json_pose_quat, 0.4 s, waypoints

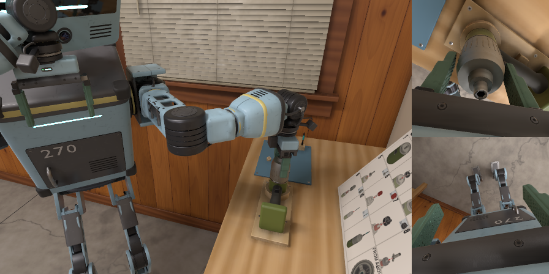R 299 2 370, 0 0 -100, 0 -100 0, 110. L 373 561 119, 0 0 -100, 93 -37 0, 64. Base. Camera 930 72 615, -80 35 -48, 40 92 -1
{"right": {"position": [0.299, 0.002, 0.370], "rotation": [0.001, 1.000, 0.001, 0.001], "gripper": 0.110}, "left": {"position": [0.373, 0.561, 0.119], "rotation": [0.002, 0.827, 0.562, -0.001], "gripper": 0.064}, "base": [0.000, 0.000, 0.000]}

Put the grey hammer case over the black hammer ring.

{"left": {"position": [0.373, 0.562, 0.118], "rotation": [0.002, 0.830, 0.557, -0.001], "gripper": 0.050}}
